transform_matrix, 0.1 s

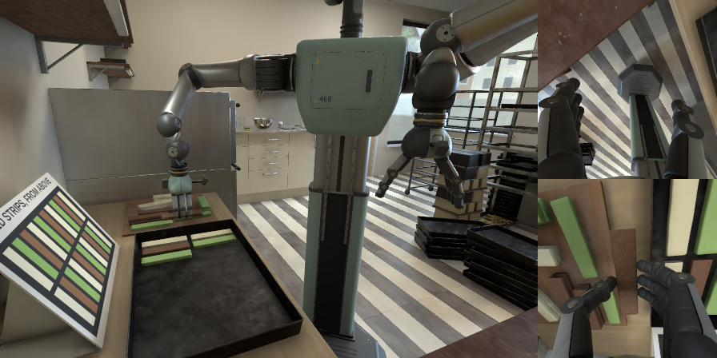R 187 -531 76, -8 -5 -100, 80 60 -10, 28, tips 0 -24 145, 23 22 146, 0 22 146, -23 21 146. L 360 173 276, 0 0 -100, 0 -100 0, 126, tips 0 76 145, 23 -74 147, 0 -74 147, -23 -74 147. Base. Camera 1014 14 472, -93 -25 -27, -27 96 2
right matrix: -0.601 0.796 -0.080 0.187 0.800 0.598 -0.055 -0.531 0.004 -0.097 -0.995 0.076; gripper: 0.028; thumb: 0.000 -0.024 0.145; index: 0.023 0.022 0.146; middle: 0.000 0.022 0.146; ring: -0.023 0.021 0.146
left matrix: 1.000 -0.001 -0.002 0.360 -0.001 -1.000 0.003 0.173 -0.002 -0.003 -1.000 0.276; gripper: 0.126; thumb: 0.000 0.076 0.145; index: 0.023 -0.074 0.147; middle: 0.000 -0.074 0.147; ring: -0.023 -0.074 0.147
base: 0.000 0.000 0.000

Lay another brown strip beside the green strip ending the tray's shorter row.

right matrix: -0.601 0.793 -0.100 0.211 0.799 0.596 -0.072 -0.485 0.003 -0.123 -0.992 0.076; gripper: 0.013; thumb: 0.000 -0.020 0.143; index: 0.023 0.020 0.146; middle: 0.000 0.021 0.146; ring: -0.023 0.020 0.146
left matrix: 1.000 0.000 -0.003 0.360 0.000 -1.000 0.002 0.174 -0.003 -0.002 -1.000 0.276
